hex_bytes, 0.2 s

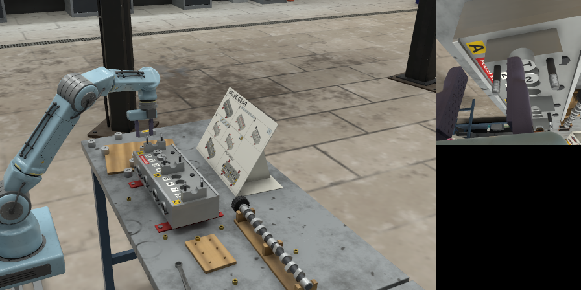R -244 747 1650, 4 98 -20, 91 5 41, 40. Base. Camera 922, 1 43 90, 100 -1 0

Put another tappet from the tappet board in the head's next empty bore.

9EF79598B81972693F738800800800
